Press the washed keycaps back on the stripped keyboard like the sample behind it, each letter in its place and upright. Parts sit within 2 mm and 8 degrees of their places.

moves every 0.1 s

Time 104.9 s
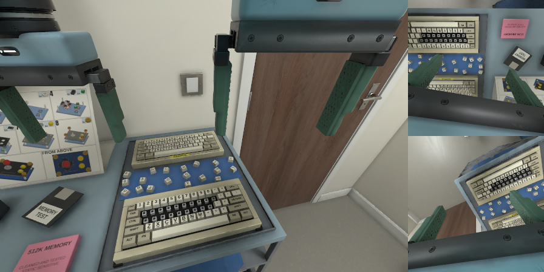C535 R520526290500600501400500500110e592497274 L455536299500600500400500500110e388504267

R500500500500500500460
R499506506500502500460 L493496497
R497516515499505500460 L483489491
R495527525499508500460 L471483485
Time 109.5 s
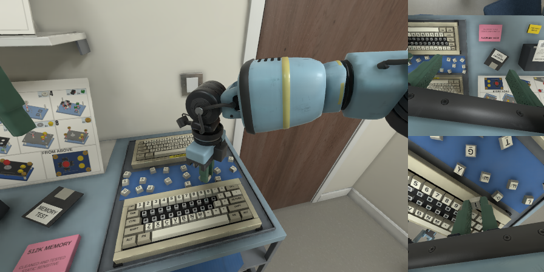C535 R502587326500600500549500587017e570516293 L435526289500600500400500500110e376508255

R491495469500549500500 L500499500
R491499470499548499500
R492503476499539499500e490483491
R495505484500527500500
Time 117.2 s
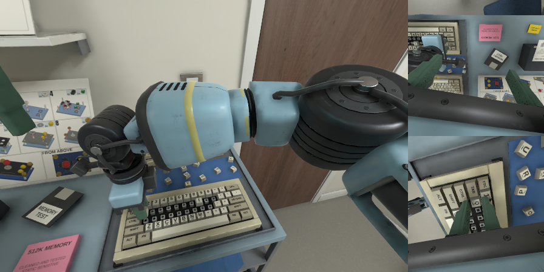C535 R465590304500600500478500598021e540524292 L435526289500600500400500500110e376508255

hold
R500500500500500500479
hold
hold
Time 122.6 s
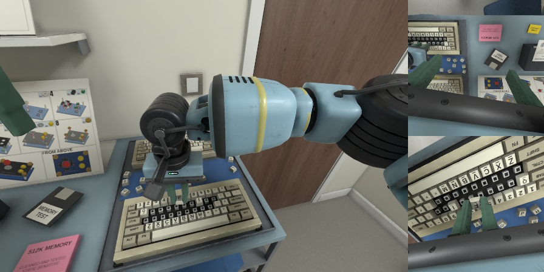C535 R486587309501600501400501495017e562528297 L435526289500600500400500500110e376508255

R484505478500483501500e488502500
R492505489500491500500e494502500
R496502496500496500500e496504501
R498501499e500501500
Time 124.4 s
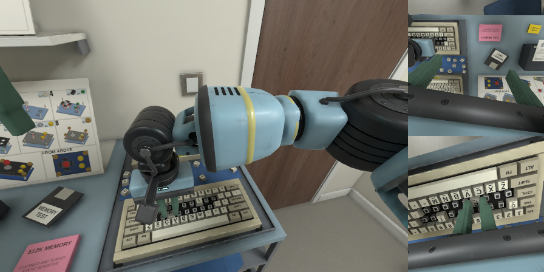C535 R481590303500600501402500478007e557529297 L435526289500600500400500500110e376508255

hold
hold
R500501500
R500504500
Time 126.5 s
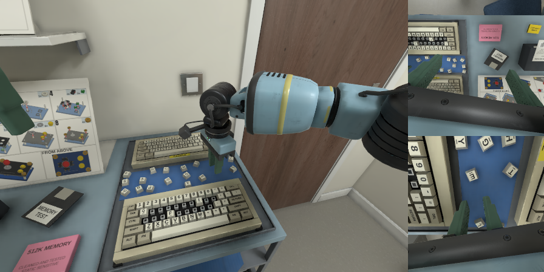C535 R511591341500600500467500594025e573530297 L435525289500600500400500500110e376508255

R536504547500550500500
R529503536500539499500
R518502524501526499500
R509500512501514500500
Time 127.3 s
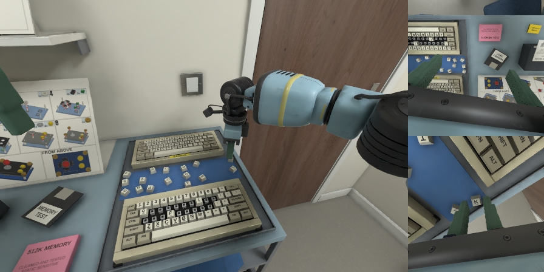C535 R523592356500600500521500598025e573533297 L435525289500600500400500500110e376508255

hold
R500501500
R500506500
R500511499e500501500
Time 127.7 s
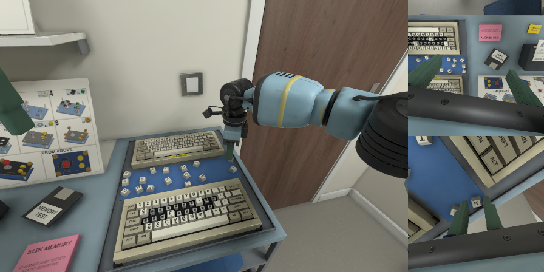C535 R522594356500600500521500598025e573534298 L435526289500600500400500500110e376508255

R500512499
R499510500
R500508500
R500502500500500500485
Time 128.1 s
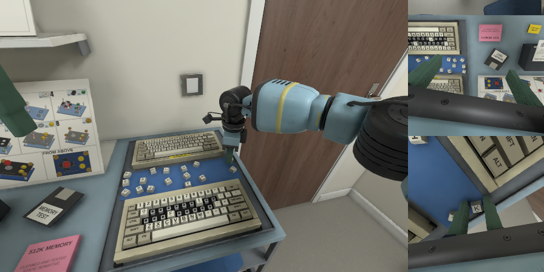C535 R522598356500600500521500598025e573535298 L435526289500600500400500500110e376508255

hold
hold
hold
R500498501
R500488501
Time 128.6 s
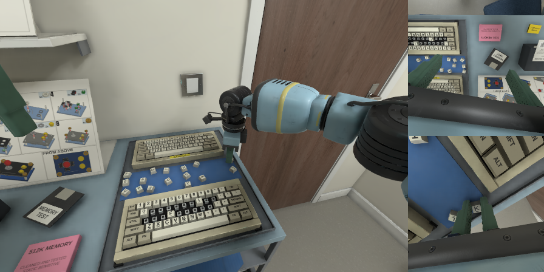C535 R522598356500600500521500598017e573535298 L435526289500600500400500500110e376508255

R499479498501502500500
R494483487500509500500
R488493474500517500500
R481494462500526500500
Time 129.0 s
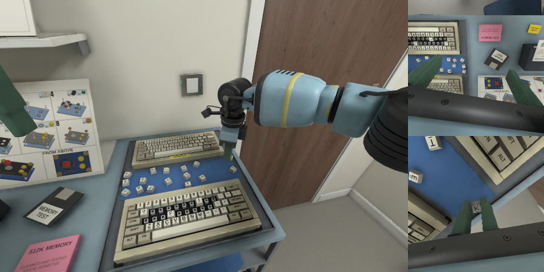C535 R520592350500600501534499594017e575530297 L435526289500600500400500500110e376508255

R477490452499533500500
R475490448499536500500e502476492
R474492446499537500500e495474492
R473496445499537500500
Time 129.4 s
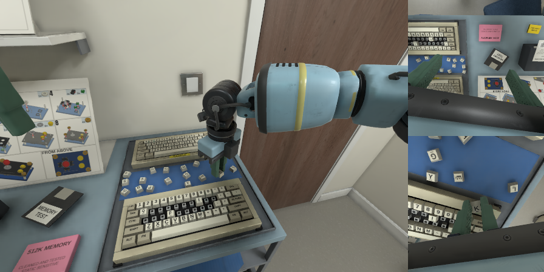C535 R509587328500600501576499565017e576520293 L435526289500600500400500500110e376508255

R474498447500536500500
R480503458499529500500
R486505472499520500500
R492504485499512500500
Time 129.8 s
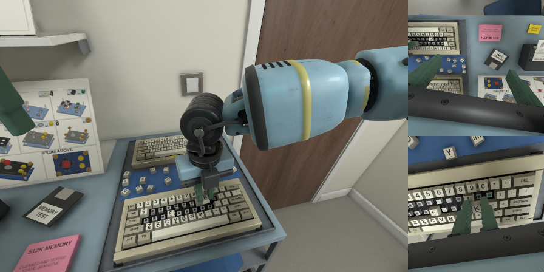C535 R500588310500600501596499528017e572513291 L435526289500600500400500500110e376508255

R497502494500505500500
R499501498
hold
hold
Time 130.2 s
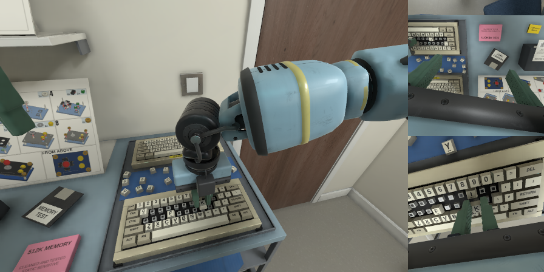C535 R499589308500600501597499523017e571512291 L435526289500600500400500500110e376508255

R500503501
R500505501500501500500
R500505500
R500503500500500500510
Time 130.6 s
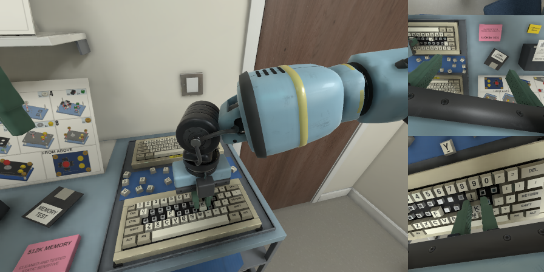C535 R499590308500600501597500522017e571513291 L435526289500600500400500500110e376508255

R500502500500500500504
hold
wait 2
R501498497
R502496495500500500479
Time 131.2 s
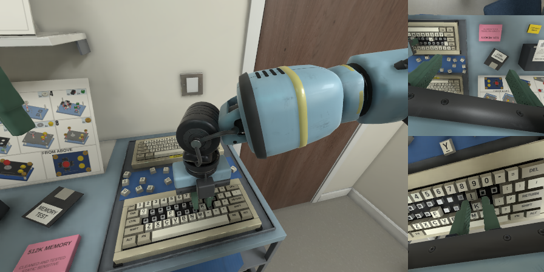C535 R499591308500600501597500522021e571513291 L435526289500600500400500500110e376508255

R501497496
hold
hold
hold
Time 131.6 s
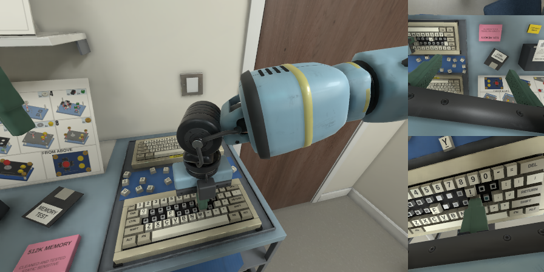C535 R499590307500600501597500522000e571512291 L435526289500600500400500500110e376508255

R500504500
R500508500
R500511500
R500514500
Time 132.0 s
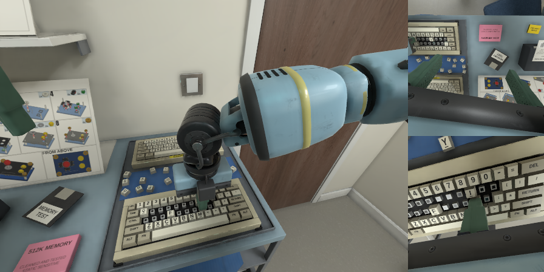C535 R499591307500600501598500522000e571513291 L435526289500600500400500500110e376508255

R500515500
hold
hold
R500504500
R501495501499501500525
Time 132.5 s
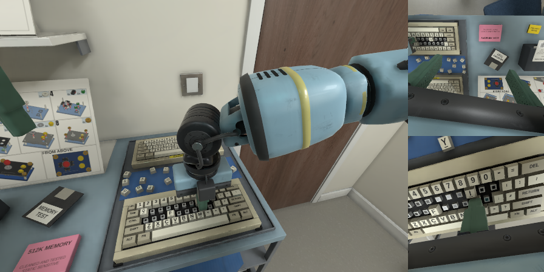C535 R499591307500600501598500522000e571513291 L435526289500600500400500500110e376508255

R506491510500508500500e505493496
R513491520500516500500e508494496
R521496531500525500500e512499498
R526499539500531500500e513502499
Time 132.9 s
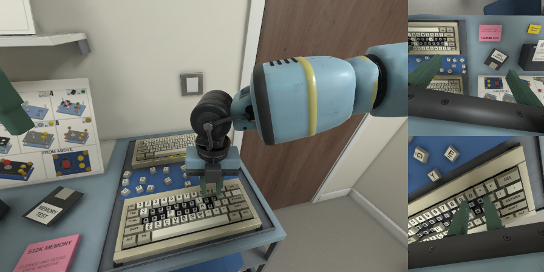C535 R506588317500600501600500493025e574512290 L435525289500600500400500500110e376508255

R528502543500533500500e511504500
R528506543500534500500e508507502
R528509542500534500500
R527512540500532500500
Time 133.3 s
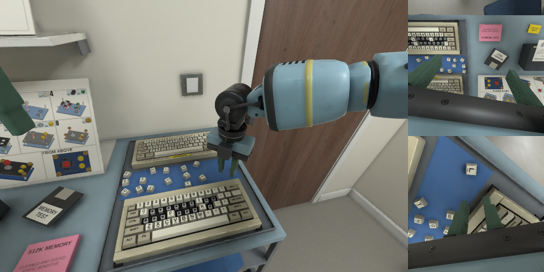C535 R519591336500600500584500445025e578515291 L435526289500600500400500500110e376508255

R521509531501525500500
R513504521501516499500
R506500511501508499500
R502500504500504500500
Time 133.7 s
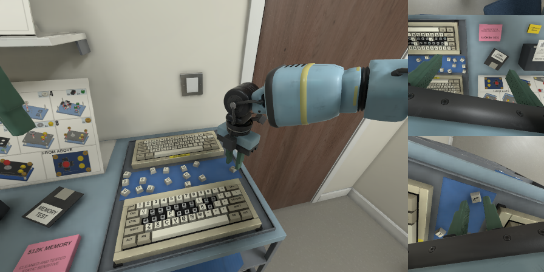C535 R524592344500600501570500429025e578518292 L435526289500600500400500500110e376508255

R501500501
hold
hold
hold
R499506500
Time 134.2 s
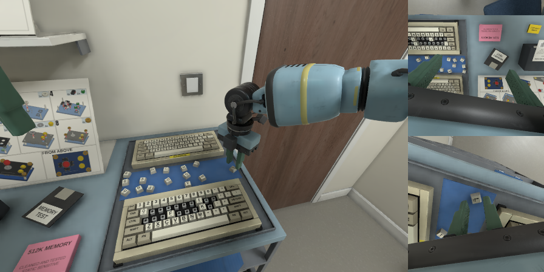C535 R524593344500600501569501428025e578518292 L435526289500600500400500500110e376508255

R499511500500501500500
R500513499
R500509500
R500505500
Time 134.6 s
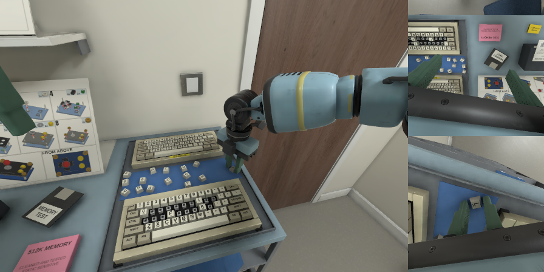C535 R524597344500600500568500427025e578520293 L435526289500600500400500500110e376508255

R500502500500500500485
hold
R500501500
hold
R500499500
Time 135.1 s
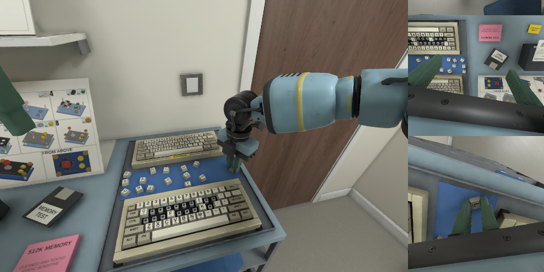C535 R524598344500600500568500427017e578521293 L435526289500600500400500500110e376508255

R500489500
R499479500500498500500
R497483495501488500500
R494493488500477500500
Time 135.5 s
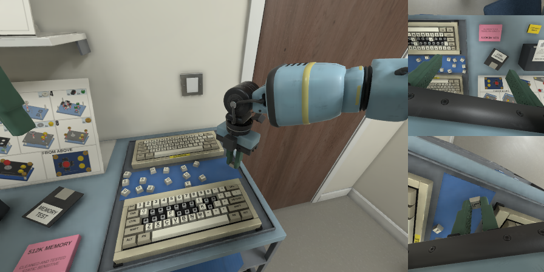C535 R523591342500600501577501436017e578518292 L435526289500600500400500500110e376508255

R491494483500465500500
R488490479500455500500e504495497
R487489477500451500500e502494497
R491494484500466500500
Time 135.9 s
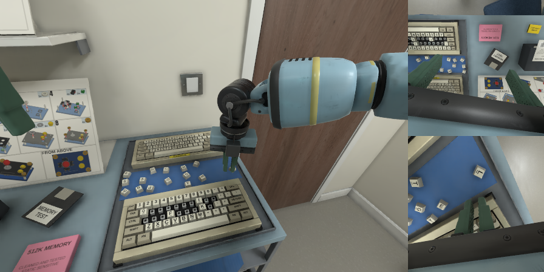C535 R518587333500600501600500495010e580516291 L435526289500600500400500500110e376508255

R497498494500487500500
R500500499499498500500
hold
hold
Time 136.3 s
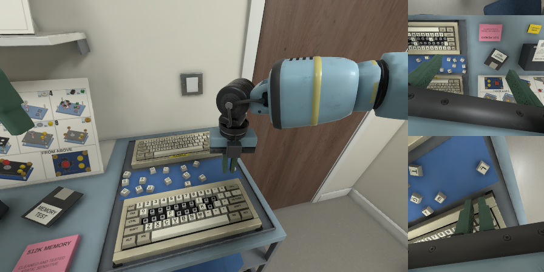C535 R518587333500600500600500500010e580516291 L435525289500600500400500500110e376508255

R503502506500512500515
R507506513500526500500
R510509519500539500500
R512511523500547500500
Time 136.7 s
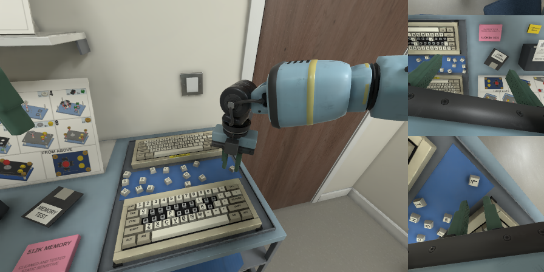C535 R521590339500600500590500457025e579517291 L435525289500600500400500500110e376508255

R510509519500539500500
R506506513501526500500
R503503507501515500500
R502501503500506500500
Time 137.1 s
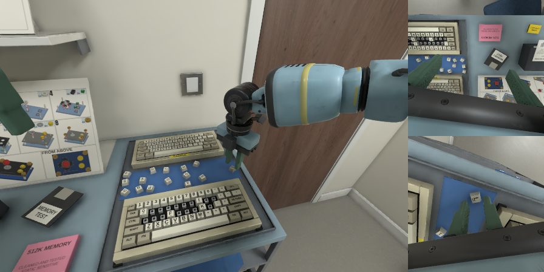C535 R523592344500600501570501428025e578518292 L435525289500600500400500500110e376508255

hold
hold
hold
R499505499
R499511499
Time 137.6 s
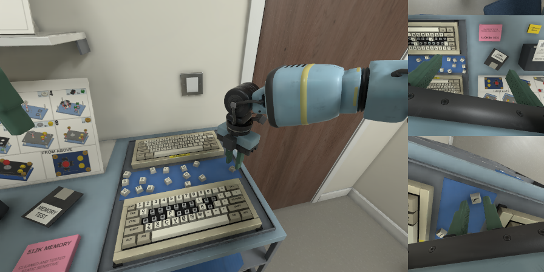C535 R524593344500600501569501428025e578519292 L435525289500600500400500500110e376508255

R499512500
R500509501
R500505501
R500503500500500499485
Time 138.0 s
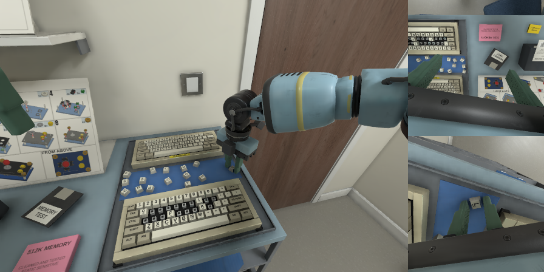C535 R523597344500600501570501428025e578521293 L435525289500600500400500500110e376508255

hold
R500500500500500500500
hold
R500498500
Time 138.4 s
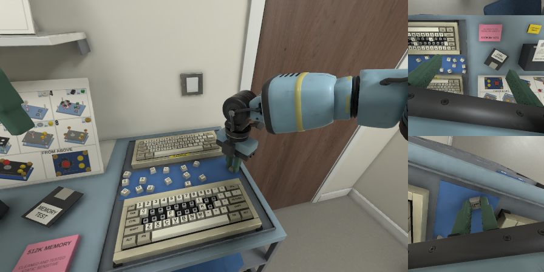C535 R523597344500600501570500428017e577521293 L435525289500600500400500500110e376508255

R500488500e500491496
R499480499500498500500
R497484494500488500500
R494494489500477500500
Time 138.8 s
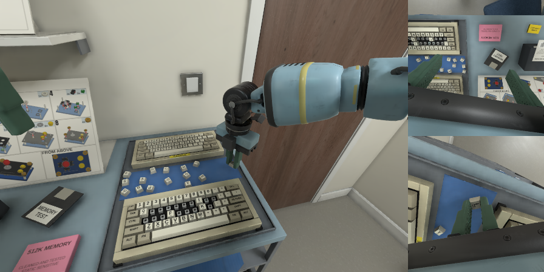C535 R523592343500600501575500434017e577517292 L435525289500600500400500500110e376508255

R491498483500465500500
R488497478500456500500
R488493477500452500500
R488489477499451500500e503497498
